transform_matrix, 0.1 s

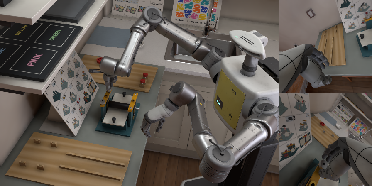R 618 -349 146, -1 0 -100, -39 -92 0, 33, tips 15 26 134, 25 75 135, 7 75 135, -11 45 68. L 526 58 183, 0 -1 -100, -100 2 0, 30, tips 15 -28 134, 25 -74 135, 7 -73 135, -11 -74 131. Base. Camera 1001 1096 1235, -29 -75 -60, -95 32 6
right matrix: 0.921 -0.390 -0.008 0.618 -0.390 -0.921 0.000 -0.349 -0.007 0.003 -1.000 0.146; gripper: 0.033; thumb: 0.015 0.026 0.134; index: 0.025 0.075 0.135; middle: 0.007 0.075 0.135; ring: -0.011 0.045 0.068
left matrix: -0.025 -1.000 0.000 0.526 -1.000 0.025 -0.007 0.058 0.007 0.000 -1.000 0.183; gripper: 0.030; thumb: 0.015 -0.028 0.134; index: 0.025 -0.074 0.135; middle: 0.007 -0.073 0.135; ring: -0.011 -0.074 0.131
base: 0.000 0.000 0.000

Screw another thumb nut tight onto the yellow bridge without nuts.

right matrix: 0.935 -0.354 0.002 0.616 -0.354 -0.935 -0.006 -0.358 0.004 0.005 -1.000 0.171; gripper: 0.038; thumb: 0.014 0.023 0.134; index: 0.025 0.078 0.135; middle: 0.007 0.078 0.135; ring: -0.011 0.043 0.071
left gripper: 0.029
